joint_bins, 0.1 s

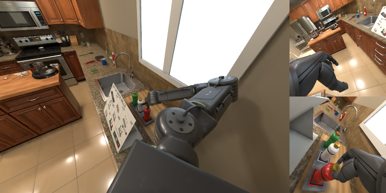R joints 91 121 -121 132 28 -60 87, 270 -514 1095, 1 0 -100, 59 -81 0, 10, tips 13 24 104, 13 56 105, 6 37 53, -9 36 47, -18 35 43. L joints -21 80 31 117 97 -65 6, 426 346 1253, -9 -24 -97, -94 34 0, 37, tips 12 -5 104, 13 -73 106, 5 -37 62, -9 -34 55, -18 -33 50. Torso joints 944. Base. Head -65 42. Camera 87 -77 1621, 32 -68 -67, -91 -42 0

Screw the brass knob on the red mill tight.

127 127 128 128 128 128 126 0 127 122 129 127 134 129 128 128 128 128 128 128 128 128 128 128 128 128 128 128 128 128 117 128 128 128 128 128 128 128 128 128 128 128 128 128 128 128 128 128 128 128 128 128
